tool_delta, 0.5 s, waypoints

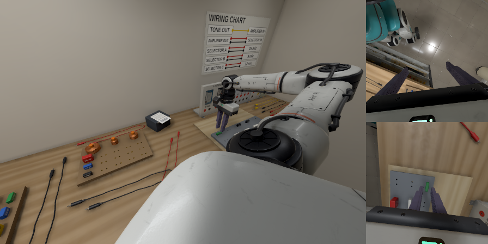R 213 425 554, 0 100 0, -49 0 87, 26. L -324 213 -299, 0 100 0, -43 0 -90, 128. Base. Head -64 35. Camera 1355, 0 57 82, 100 0 0

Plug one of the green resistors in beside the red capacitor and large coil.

R500500534500500500500 L500500500 B500500500 E500500
